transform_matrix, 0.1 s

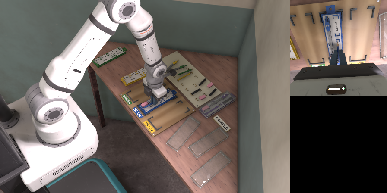R 480 -41 49, -1 0 -100, -4 -100 0, 6. Base. Camera -39 -668 1151, 36 49 -80, 80 -60 0
matrix: 0.999 -0.040 -0.006 0.480 -0.040 -0.999 -0.002 -0.041 -0.005 0.002 -1.000 0.049; gripper: 0.006
base: 0.000 0.000 0.000

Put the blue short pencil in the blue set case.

matrix: 0.999 -0.040 -0.006 0.479 -0.040 -0.999 -0.002 -0.042 -0.006 0.002 -1.000 0.041; gripper: 0.000
